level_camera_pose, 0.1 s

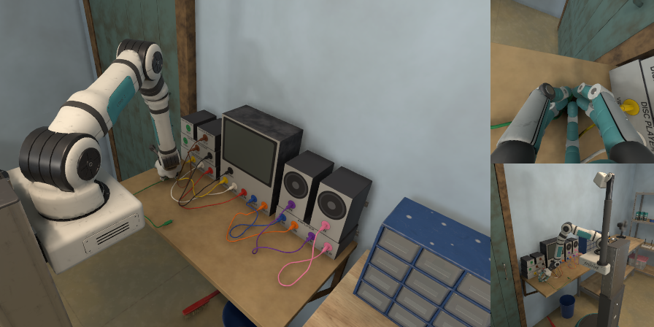R -288 823 1161, -20 71 68, 97 21 7, 15, tips 0 -16 147, 14 -5 147, 9 13 147, -8 13 146, -14 -6 146. Base. Camera 853, 4 55 83, 100 -7 0
R428706540480571568597521507015t500500500i500500500m500500500r500500500l500500500 B500500500

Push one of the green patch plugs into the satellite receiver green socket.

R428708540480571568597521506015r499500500l499502501
